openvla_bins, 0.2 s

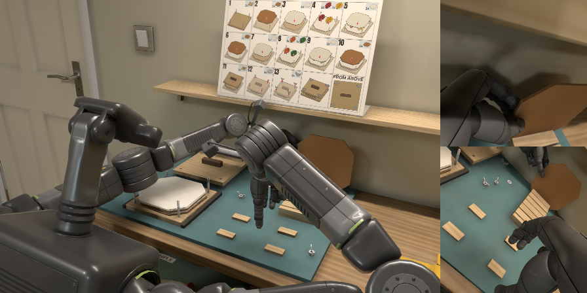R 93 138 839, 1 92 39, 34 -37 87, 62, tips 15 8 125, 24 86 126, 6 86 126, -10 40 66, -21 39 59. L 235 26 1166, 73 66 -18, -50 34 -80, 1, tips 15 -37 125, 24 -54 126, 6 -53 126, -10 -40 66, -21 -39 59. Base. Camera 578, -1 -92 -39

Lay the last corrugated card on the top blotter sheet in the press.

128 128 128 128 128 128 166 128 128 128 128 128 128 128 128 128 128 128 128 128 128 128 121 122 129 128 128 128 0 129 116 124 127 133 126 127 133 125 128 128 126 128 128 127 128 128 128
